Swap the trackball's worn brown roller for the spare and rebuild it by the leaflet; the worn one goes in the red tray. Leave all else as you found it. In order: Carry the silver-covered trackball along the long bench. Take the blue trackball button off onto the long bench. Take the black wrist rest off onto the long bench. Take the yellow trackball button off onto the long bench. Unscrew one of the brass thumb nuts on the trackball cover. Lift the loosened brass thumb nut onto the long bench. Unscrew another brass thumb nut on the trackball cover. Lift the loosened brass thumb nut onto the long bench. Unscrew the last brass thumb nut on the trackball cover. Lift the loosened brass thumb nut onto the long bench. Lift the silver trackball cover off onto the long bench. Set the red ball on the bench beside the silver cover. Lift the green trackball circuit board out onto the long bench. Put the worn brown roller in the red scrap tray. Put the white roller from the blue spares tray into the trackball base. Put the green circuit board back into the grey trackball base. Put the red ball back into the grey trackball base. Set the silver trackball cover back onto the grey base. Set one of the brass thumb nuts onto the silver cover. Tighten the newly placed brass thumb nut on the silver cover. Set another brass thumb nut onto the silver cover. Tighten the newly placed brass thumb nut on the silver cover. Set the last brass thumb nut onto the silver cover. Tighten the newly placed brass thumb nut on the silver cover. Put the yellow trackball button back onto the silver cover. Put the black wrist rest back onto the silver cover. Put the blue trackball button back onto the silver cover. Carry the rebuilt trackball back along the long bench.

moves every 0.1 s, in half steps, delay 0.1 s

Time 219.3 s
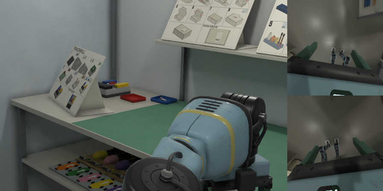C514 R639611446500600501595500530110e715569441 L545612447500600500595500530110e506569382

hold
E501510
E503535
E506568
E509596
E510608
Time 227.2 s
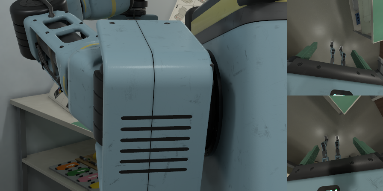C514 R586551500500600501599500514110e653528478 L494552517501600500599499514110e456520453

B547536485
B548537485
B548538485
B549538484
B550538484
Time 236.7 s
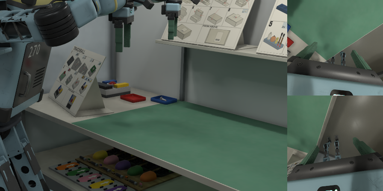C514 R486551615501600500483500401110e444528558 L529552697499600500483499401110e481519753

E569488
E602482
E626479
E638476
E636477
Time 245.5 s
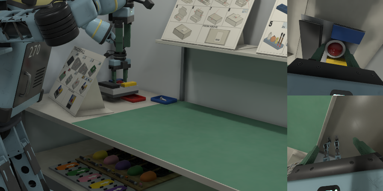C514 R486551615501600500483500401110e444528558 L473628834500600500573499568061e407536819

L535492407
L533492408
L533492408
L533492408
L535492407
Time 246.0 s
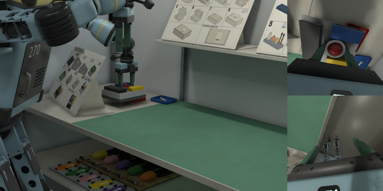C514 R486551615501600500483500401110e444528558 L483628810500600500573500568061e415537818

L535492407
L533492408
L532492407e558506480
L529492407e562502476
L529490407
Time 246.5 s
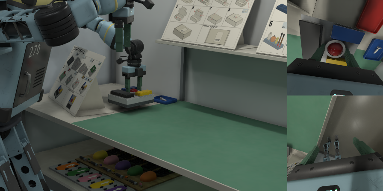C514 R486550615501600499483500401110e444528558 L493628782500600500573500568061e432540813

L523492406
L524490404
L522492405
L522492405
L521492403
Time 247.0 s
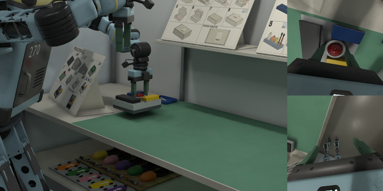C514 R486550615501600500483500401110e444528558 L499628759500600500573500568061e445542805

L518492403
L518492403
L519490405e558504439
L519492405e556502436
L519490405e552504432
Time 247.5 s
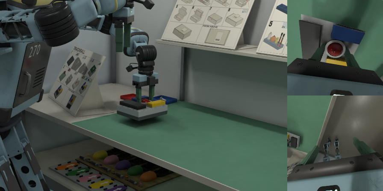C514 R486551615501600500483500401110e444528558 L505627731499600500573500568061e465545788

L518492403e548508428
L518492403e544506426
L516492405e541508423
L518490406e537506421
L519490405e531506418
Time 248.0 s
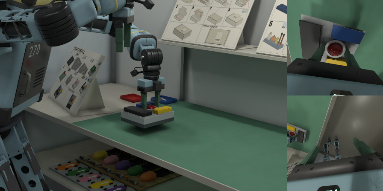C514 R486551615501600500483500401110e444528558 L510627707499600500573500568061e475547771

L518490406e526506415
L515494412e520508418
L511508434e512512435
L508524461e505518455
L505530485e500518476
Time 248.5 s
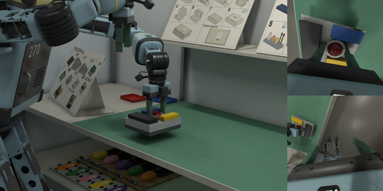C514 R486551614501600500483500401110e444528558 L515628684500600500573500568061e481550750

L502526496e498516489
L499522501e497514494
L497516500e499510496
L497506500e501504499
Le501502499
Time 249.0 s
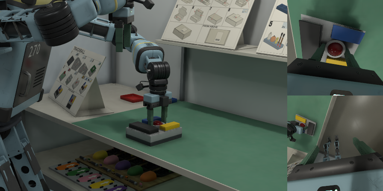C514 R486551615501600500483500401110e444528558 L516636682500600500573500568061e481554745

hold
hold
L500494500
hold
hold
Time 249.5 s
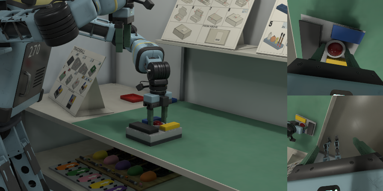C514 R486551615501600500483500401110e444528558 L516636682500600500573500568061e481554745

hold
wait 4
L500500500500500500510
L500500500500500500507
hold
hold
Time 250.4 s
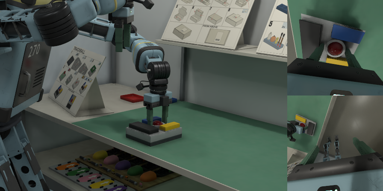C514 R485551615501600500483500401110e444528558 L516636682500600500573500568068e481554745

L499498501
L499486501
L497470500
L499450499
L503438506500504500500
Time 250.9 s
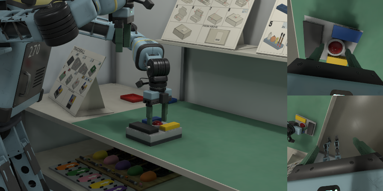C514 R486551615501600500483500401110e444528558 L515632682499600500573501568068e481553746

L510446523500514500500
L519464542500524500500
L528474558500532500500
L532480563500534500500
L524494548500528500500
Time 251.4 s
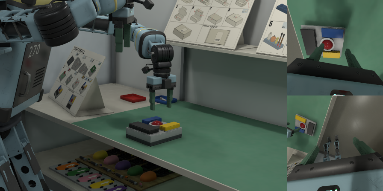C514 R486551615501600500483500401110e444528558 L520620692500600500585500552068e481546754

L514512530501518501500
L508524515
L503528506
L500516500
L500504500
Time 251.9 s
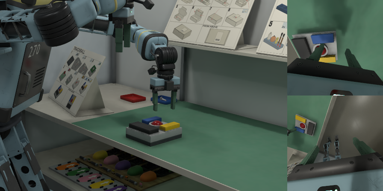C514 R486551615501600500483500401110e444528558 L523625698499600500590501543068e480548758

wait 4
L499500499
hold
hold
hold
B500499501
B501495504
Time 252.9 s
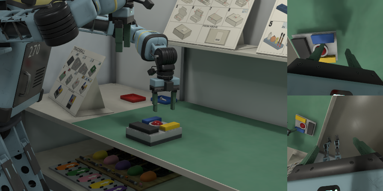C514 R486551615501600500483500401110e444528558 L523624697499600500590500543068e480548758

B502490507
B504485510
B505481514
L500500500 B505476517
B506473520
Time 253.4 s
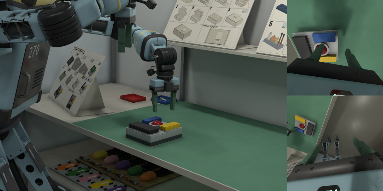C514 R488551612501600500486500401110e448528554 L523624695499600500589501546068e478548754

B507470522
B508467524
B509465525
B509464526
B509464527
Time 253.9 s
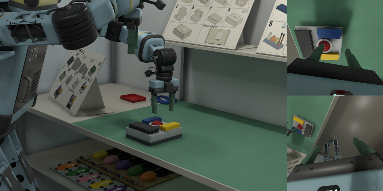C514 R495551603501600500496500400110e462528540 L522624690499600500584500554068e471548743

B509464527
L500500500 B509464527
B508465526
B508467524
B507470522
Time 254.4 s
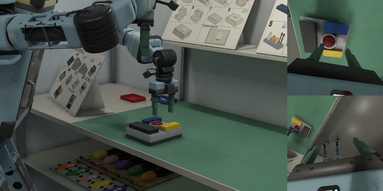C514 R503551595501600500505500400110e474528531 L521624684499600500579500561068e466548734

B506473520
B505477517
B505481514
B504485511
B502489508
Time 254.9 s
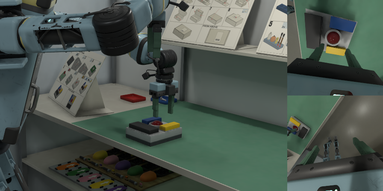C514 R510551589501600500512500401110e486528523 L522624679499600500574500567068e463548725

B501494504
hold
hold
hold
hold
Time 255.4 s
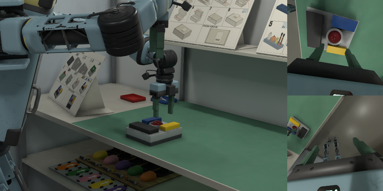C514 R511551589501600500514500401110e488528522 L522625679499600500573501568068e463548723

hold
L500484500
L496470506500500500523
L487468519
L474476534
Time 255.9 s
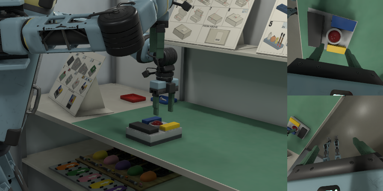C514 R511551588501600500514500401110e488528522 L522621679500600500573500568068e462546724

L463484554
L457492564
L463506554500500500500
L474520538
L487526519
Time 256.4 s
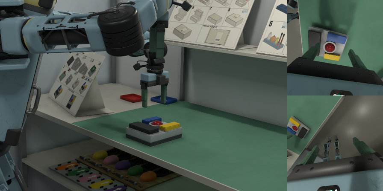C514 R511551589501600500514500401110e488528522 L512618692500600500573500568091e452544737

L496522506
L500514500
L500508500
hold
hold
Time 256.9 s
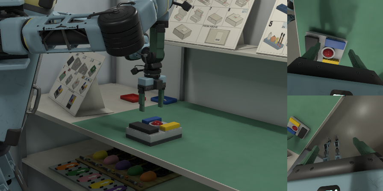C514 R511551588501600500514500401110e488528522 L510623695500600500573500568091e450546738

hold
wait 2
L502512499
L503526497
L503538497
L503540497
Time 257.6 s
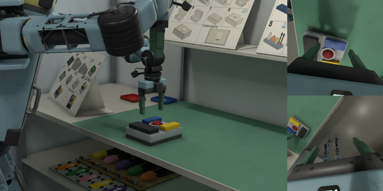C514 R511551588501600500514500401110e488528522 L511628694500600500573500568091e451548737

L502534499
L500526500
L500518500
L500514500502500499490
L500512500
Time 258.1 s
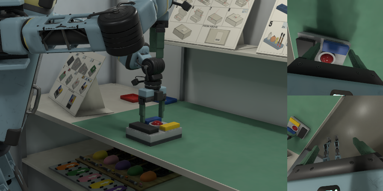C514 R511551588501600500514500401110e488528522 L511634694500600500573500568085e452551735

L500510500
L498508501
L498508501
L500506500
L500504500498500501486
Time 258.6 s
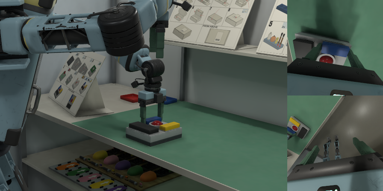C514 R511551588501600500514500401110e488528522 L511636694500600501573500568082e452552735

hold
L499504498
hold
L499506498501502497500
L500506500503500492500
L500504500505500487500e493492510
L503504501509500481500
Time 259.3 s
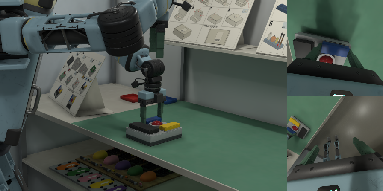C514 R511551588501600500514500401110e488528522 L511636694500600500573500568079e452552735

L503504501511500475500
hold
hold
L501512502501500497500
hold
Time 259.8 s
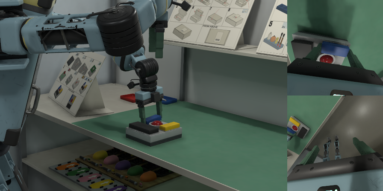C514 R511551588501600500514500401110e488528522 L511635694511599504573489568079e450551737

hold
L501504502498500510500
L500492500493500523500
L500472500493500519500
L499452498
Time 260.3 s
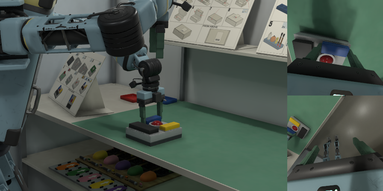C514 R511551588501600500514500401110e488528522 L511634694501600501574499568079e452550736

L492446506
L483454512
L470490527
L458530539
L456560542
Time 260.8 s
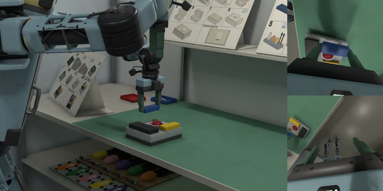C514 R511551588501600500514500401110e488528522 L506626698500600500574500568079e446547742

L462572533
L480574518e492524501
L494568507
L500550500
L500532500
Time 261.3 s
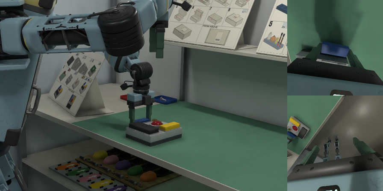C514 R511551588501600500514500401110e488528522 L500644704500600500573500568079e443554743

L500514500
hold
L498504501
L498504501
L500500500500500500500
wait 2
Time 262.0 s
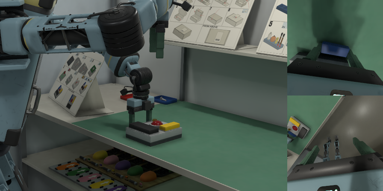C514 R511551588501600500514500401110e488528522 L500646704501600500573500568079e443554742

hold
L500500500500500500510
L500500500500500500509
hold
L498484501
L498464501
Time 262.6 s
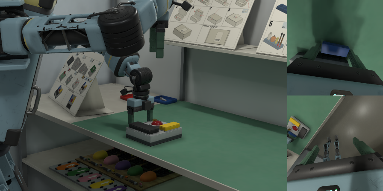C514 R511551588501600500514500401110e488528522 L500646704501600500574500568088e443554743

L501440493
L502426479501500502467
L504430450
L507446418
L509462395500500500500e553488456
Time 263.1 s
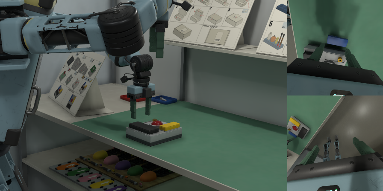C514 R511550588501600500514500401110e488528522 L500629696500600500573500568055e446548742

L509474386
L508488397
L506502421
L504514452
L502526479
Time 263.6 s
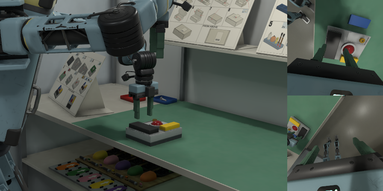C514 R511551588501600500514500401110e488528522 L503625672500600501573500568055e457548731

L500524496
L500512500
L500504500
hold
hold
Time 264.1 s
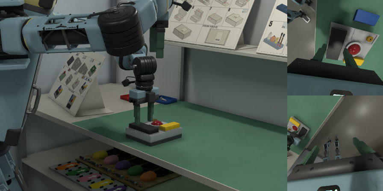C514 R511551588501600500514500401110e488528522 L503629669500600500573500568055e459550728

L500508500
L498518501
L498520501
L500516500
L500514500
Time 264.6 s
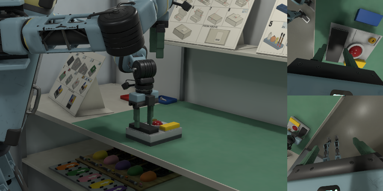C514 R511551588501600500514500401110e488528522 L503633669500600500573500568055e458552728

L500516500500500500494
L500512500
L500510500
L498510501
L498508501
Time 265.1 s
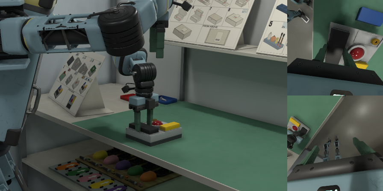C514 R511551588501600500514500401110e488528522 L503636669500600500573500568049e459554727

L500506500
L500506500500500500486
hold
hold
hold
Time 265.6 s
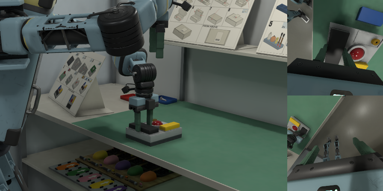C514 R511551588501600500514500401110e488528522 L503636669500600500573500568047e458554727

hold
L497508499498500505500
L497508499497500512500
L497508499496500515500
L497508497494500516500
L497508497494500516500
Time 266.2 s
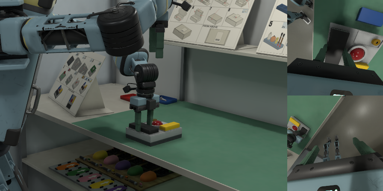C514 R511551588501600500514500401110e488528522 L503636669494600499573505568047e459554726

hold
hold
L497500499501500493500
L497488499504500485500
L500472500503500488500e497476512
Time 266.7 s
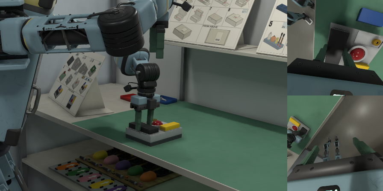C514 R511551588501600500514500401110e488528522 L502635669498600499573502568047e459554727

L502456499
L507450492
L516454482
L535474460
L553496438
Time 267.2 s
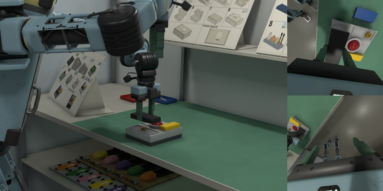C514 R511550589501600500514500401110e488528522 L507624665500600500573500568047e462548725

L565510422
L574514416
L570520418
L560530429
L540550453
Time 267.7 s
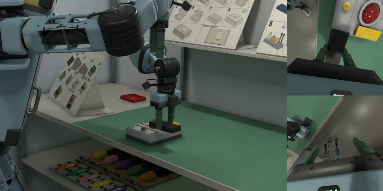C514 R511551588501600500514500401110e488528522 L525629644499600500573500568047e473553697

L522566477
L510572493
L503564501
L500548500
L500530500500500500500
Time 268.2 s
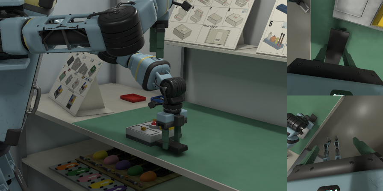C514 R511551588501600500514500401110e488528522 L528645641500600500573500568047e472563687

L500514500
hold
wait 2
L500500500500500500500
hold
hold
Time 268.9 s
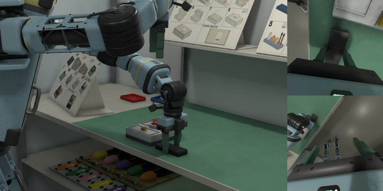C514 R511551588501600500514500401110e488528522 L528646641499600501573500568047e472563685

hold
L501500502500500500510
L501500502500500500507
hold
L500486500499500498500
L498468501
